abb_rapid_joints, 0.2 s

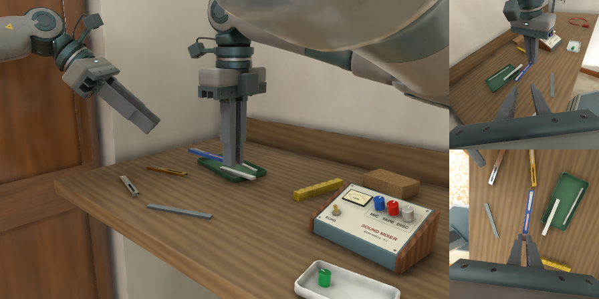R joints 70 45 -65 100 77 -103 7, 625 -293 78, -1 0 -100, 70 -71 -1, 11. L joints 72 16 -68 76 -79 64 -45, 687 -130 133, -6 -74 -67, -100 9 0, 35. Torso joints 660. Camera -44 -266 292, 96 -2 -28, -2 -100 0
T_ROB_R: MoveAbsJ [69.9,44.5,-64.6,100.3,77.1,-103.1,6.6], vmax, fine, tool0;
T_ROB_R: g_MoveTo 11.0;
T_ROB_L: MoveAbsJ [72.0,15.8,-68.0,76.3,-79.5,64.2,-44.7], vmax, fine, tool0;
T_ROB_L: g_MoveTo 35.5;
Set_torso [659.7];

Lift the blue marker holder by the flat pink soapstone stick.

T_ROB_R: MoveAbsJ [72.8,43.2,-65.5,96.1,77.4,-103.2,-13.3], vmax, fine, tool0;
T_ROB_R: g_MoveTo 0.0;
